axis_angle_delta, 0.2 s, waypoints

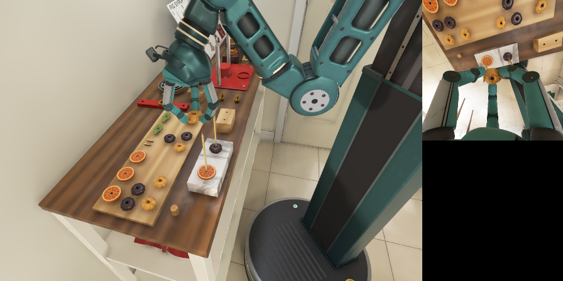R 390 -123 1041, 0 0 -100, -99 -14 0, 30, tips 0 -24 152, 20 12 152, -20 12 152. Base. Camera 478 296 1356, -20 -70 -69, -94 34 -7

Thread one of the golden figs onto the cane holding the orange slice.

position: -0.2 2.5 0.0; gripper: 1.6; thumb: 0.0 0.5 -0.2; index: -0.8 -0.4 -0.3; middle: 0.8 -0.4 -0.3
base: 0.0 0.0 0.0
